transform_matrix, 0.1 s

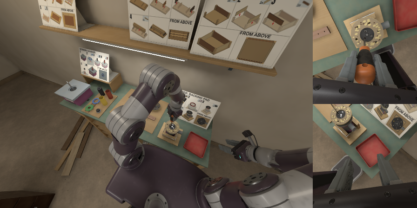R 324 -247 376, 33 47 -82, 81 -58 -1, 50. L 400 80 327, 1 0 -100, -54 -84 -1, 33. Base. Camera 9 30 977, 55 25 -80, 42 -91 0
right matrix: 0.478 0.815 0.328 0.324 0.664 -0.580 0.473 -0.247 0.575 -0.009 -0.818 0.376; gripper: 0.050
left matrix: 0.840 -0.543 0.010 0.400 -0.543 -0.840 0.002 0.080 0.007 -0.007 -1.000 0.327; gripper: 0.033
base: 0.000 0.000 0.000

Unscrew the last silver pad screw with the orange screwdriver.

right matrix: 0.479 0.815 0.327 0.324 0.664 -0.580 0.473 -0.247 0.575 -0.009 -0.818 0.376
left matrix: 0.862 -0.506 0.012 0.400 -0.506 -0.863 -0.004 0.080 0.012 -0.003 -1.000 0.326; gripper: 0.000
